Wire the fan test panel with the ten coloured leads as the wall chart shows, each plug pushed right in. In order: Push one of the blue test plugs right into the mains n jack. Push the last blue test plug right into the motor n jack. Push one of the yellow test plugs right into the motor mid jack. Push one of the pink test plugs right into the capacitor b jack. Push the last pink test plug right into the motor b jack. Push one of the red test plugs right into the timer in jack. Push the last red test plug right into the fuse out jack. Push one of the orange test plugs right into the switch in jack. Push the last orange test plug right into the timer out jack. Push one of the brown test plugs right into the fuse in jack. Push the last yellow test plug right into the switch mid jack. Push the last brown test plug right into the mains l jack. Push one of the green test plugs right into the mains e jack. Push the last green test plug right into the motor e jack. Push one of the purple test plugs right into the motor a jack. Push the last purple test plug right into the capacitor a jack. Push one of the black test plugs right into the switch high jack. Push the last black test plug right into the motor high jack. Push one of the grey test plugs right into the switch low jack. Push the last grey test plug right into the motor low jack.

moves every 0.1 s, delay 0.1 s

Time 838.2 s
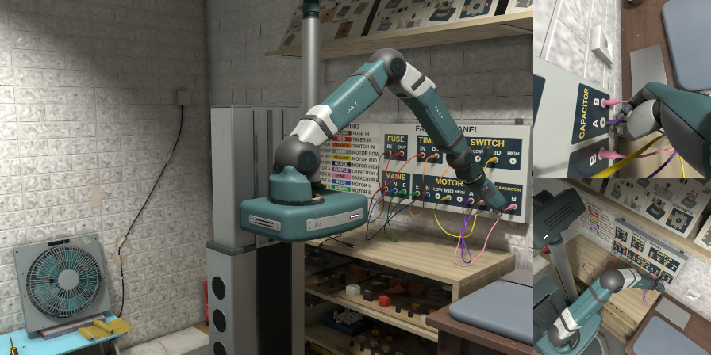C507 R677568614546544577540567438000t516536624i516557625m506545564e578468568

hold
R500500500
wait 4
R501500501t500505499
R502500501m500500501
R502500501i501495499
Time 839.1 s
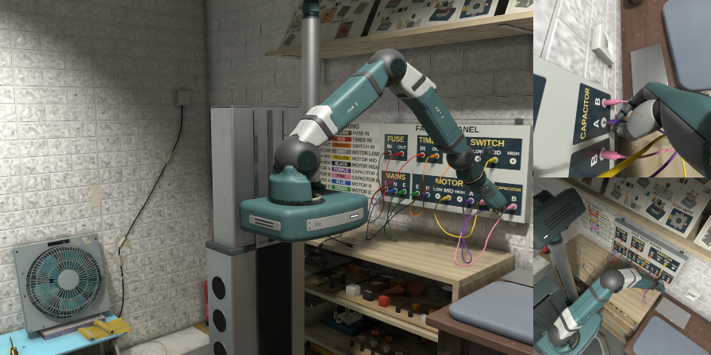C507 R678569614546544577540567438001t516536624i516557625m506545564e579468569

R502499501
R501499501500500500500
R500500501
hold
hold
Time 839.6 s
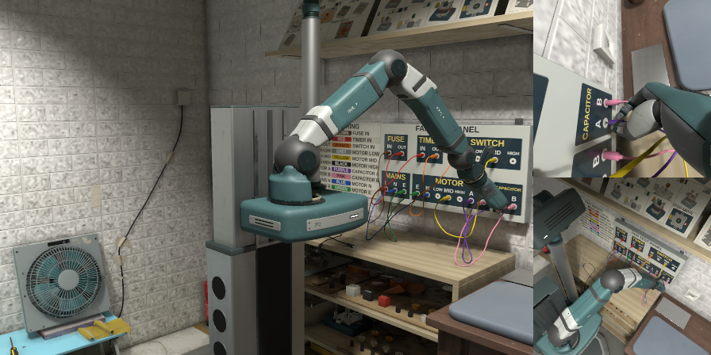C507 R678569615546544577540567438001t516536624i517558625m506545565e579469569

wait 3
R501500501
hold
hold
Rt500506498i500494498
Rt500508498i500492498
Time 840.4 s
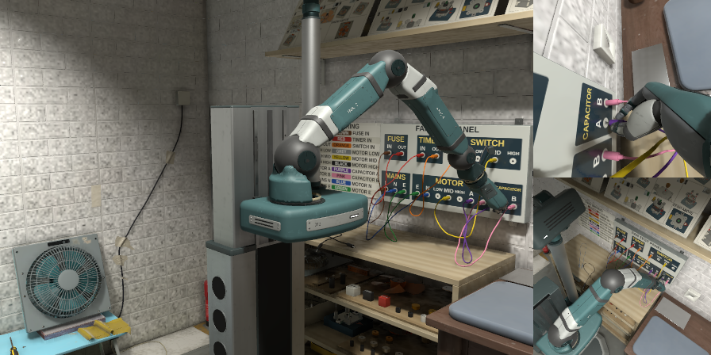C507 R678569615546544577540567438000t516536624i516558625m506545565e579469569

R501500501m500500499
R501500502t500505499i501495498
R502500502t500507498i501493497
R502500502t501508498i501491497
R502499502t502510497i502490497m500500499
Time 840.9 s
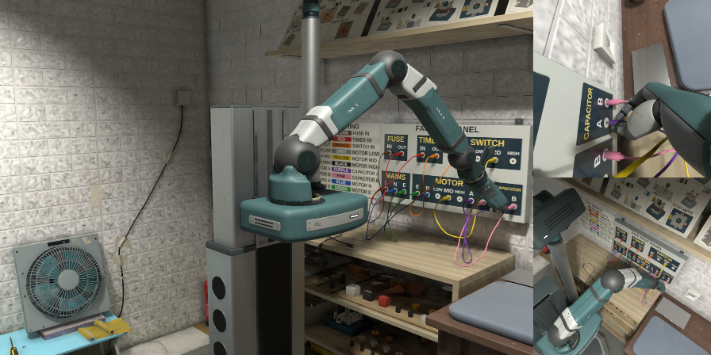C507 R679569615546544577540567438000t514536624i516557625m506545564e579469569

R502499502t502511497i502489497
Rt502512496i502488496
hold
hold
R502500502t502513496i502487495
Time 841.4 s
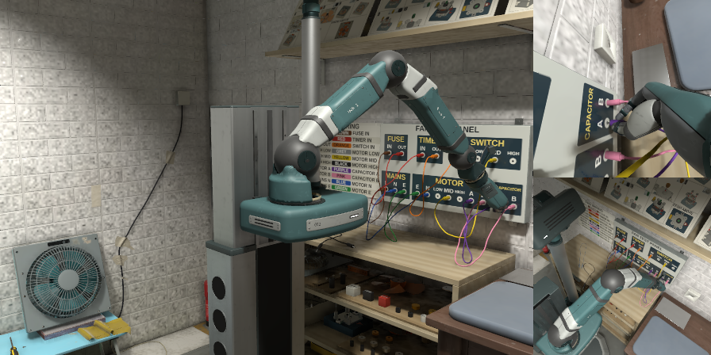C507 R679568615546544577540567438000t514537624i516557625m506545563e579469569

Ri502486495
R503500503t502514496
Rt502514495
hold
R501501502
hold
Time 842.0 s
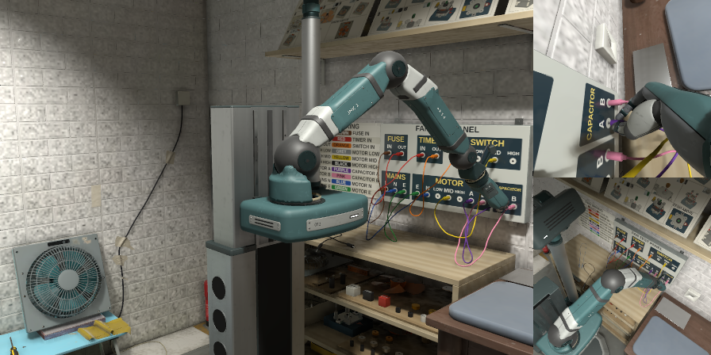C507 R680568616546544577540567438000t514537624i516557626m506545563e580469569

hold
R500500500
hold
hold
hold
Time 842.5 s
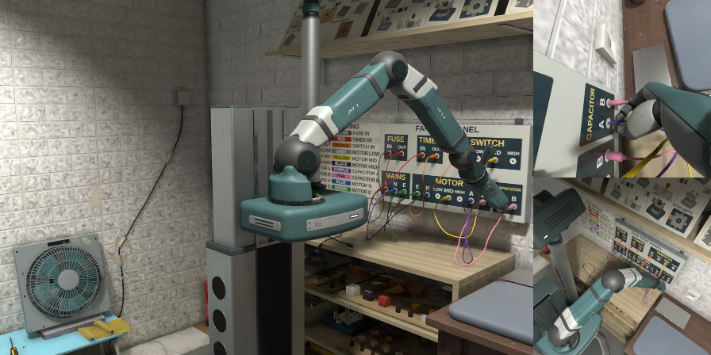C507 R680568616546544577540567438000t514537624i516557626m506545563e580469569

Rt502513496
Rt502507498i501493497m500500502
Rt501498500i500501499m500499504
Rt501494500i499506500m500499506
Rt501494500i499506500
Ri499505500
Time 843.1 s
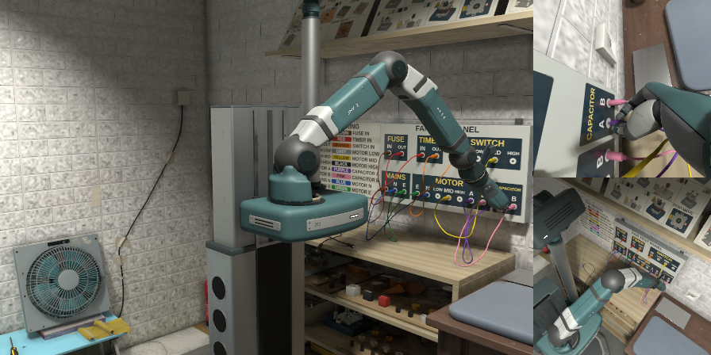C507 R680568616546544577540567438002t515534624i516559625m506544567e580469569

Rt500498500i499504500m500500502
Rm500500502
R498501499500499499500i500504501m500500502
R494503497499498496500m500500502
R491504495498496494500m500500502
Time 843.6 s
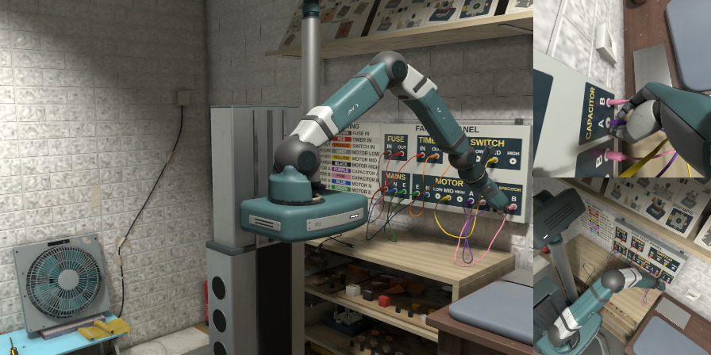C507 R679569616546543578542566438008t515530624i516564625m506544571e580469569

R491503494498496493500t500501500m500500502
R492502495498497494500i499500500m500500502
hold
Ri499498500
Ri500498500
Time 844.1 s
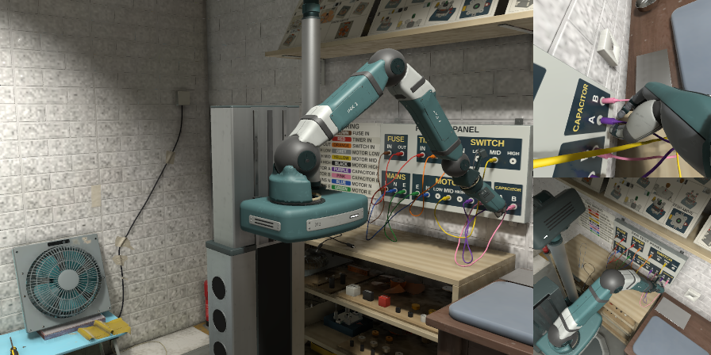C507 R676570613545542579551561439008t515531624i515565626m506544574e579468568

R500500500500500500500t500504500i501494500
Ri501494500
Rt500504500i501494499
Rt500504500i501494500
Ri501495500
Rt500499500i500495500
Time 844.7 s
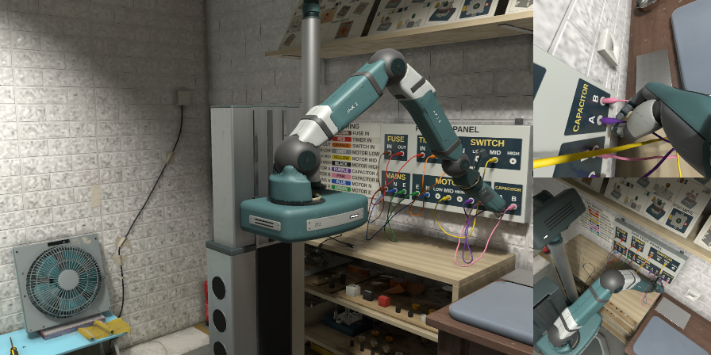C507 R676570613545542579551561439000t515535624i516557626m506544574e579468568

Rt500504499i500495498m500500499
Rt501511497i501490496m500500497
Rt502517494i503487494
Rt502517494i503485493m500500497
Rm500500497
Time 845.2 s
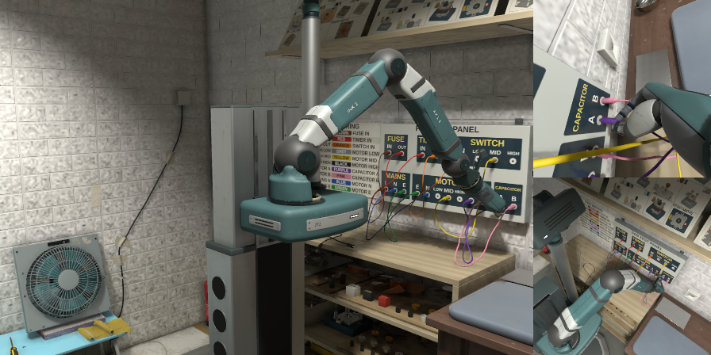C507 R676570613545542579551561439000t515538624i517553625m506544572e579468568

R501500501i502485494m500500497
Ri502485494m500500497
R502498502t502517493i502483492m500500497
R504497504t503518493i502482492m500500497
R506496506m500500497
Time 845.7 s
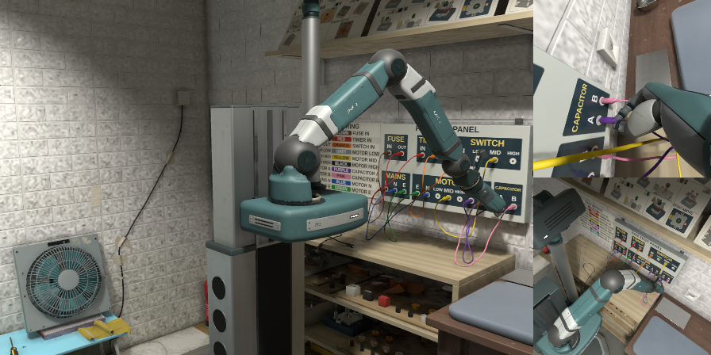C507 R676570613545542579550561439000t513541623i519550624m506544567e579468568

R508495508m500500497
R510495509
R511495511t506512495i502486493m500501498
R512495512t506507498i501490496m500501499
R511495512500499499500t507507498i502488495m500501501
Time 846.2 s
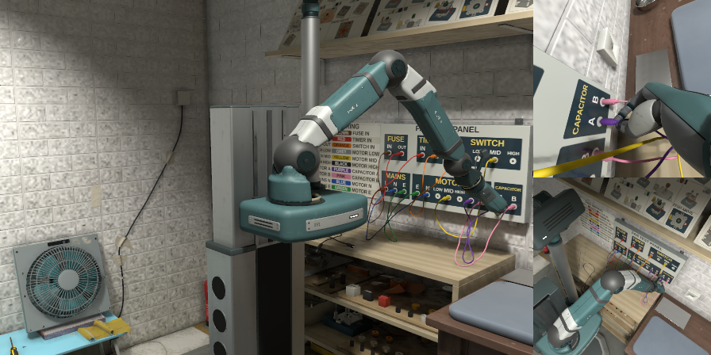C507 R677570614545542579550561439000t509545621i517551624m506544563e580469569

Rt508507498i502487494
R506494504t509508498i503485494
Rt509508497i503484493
Rt509509497i503483492
R507493504501500498500t508510496i500481491m500500499
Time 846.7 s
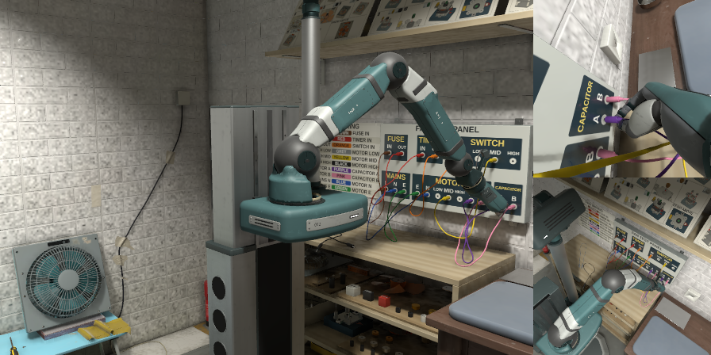C507 R678571616544543579550561439000t509547620i520552625m507545564e580470569

R504493503t508507498i501483492m500499500
R499495499t508497501i501496497m500500502
R498496498t507486504i499508500m500500506
Rt507483504i499512501m500499509
R497494497t508483504i498512501m500499508
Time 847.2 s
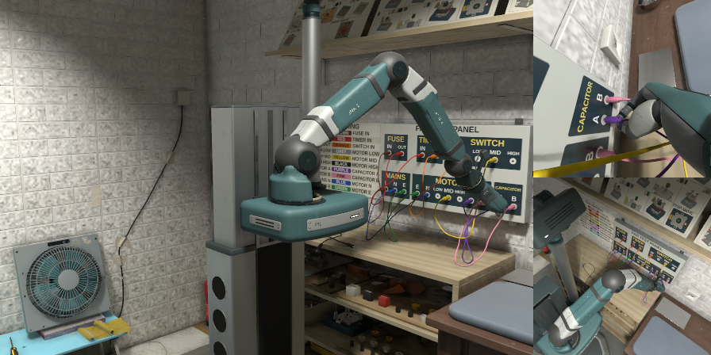C507 R678571615545542579551561439000t508544621i517553624m507545566e580470569

R496496494500501500500t506488502i499509501m499500507
R496498494t501497500i499506500m499500503
Rt499501500m500500501
R499500499m500500499
hold
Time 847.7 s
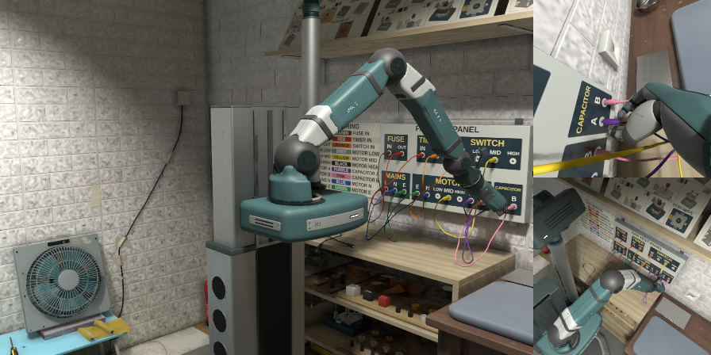C507 R676569613546542579550561439012t516528624i515566625m506544575e579468568

Ri500500501
hold
Ri500499500
Ri500498500
Rt500501499i500497499
R500499500498498500500t501506498i501493498m500500499
R500499500495496500500t500501500i500498500m500499500
R500499499494495500500t500506499i501493499m500500499
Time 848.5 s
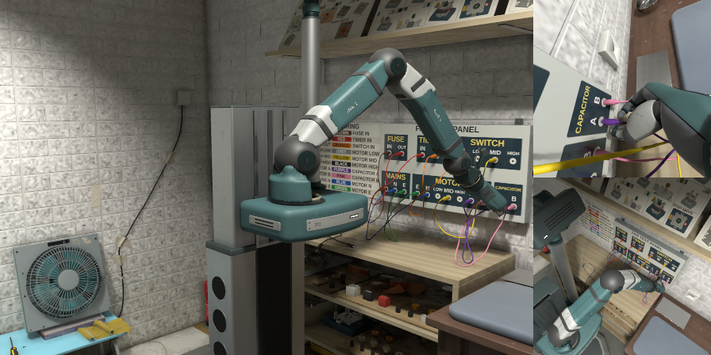C507 R676569613545543579551560438007t515531624i515563625m506544574e579468568

R499500499495496500500t501511497i502488496m500500497
R499500500497497500500t500498501i500502501m500500501
Ri499506502
Rt499493502i498508502m500500502
Rt500503501i500497501
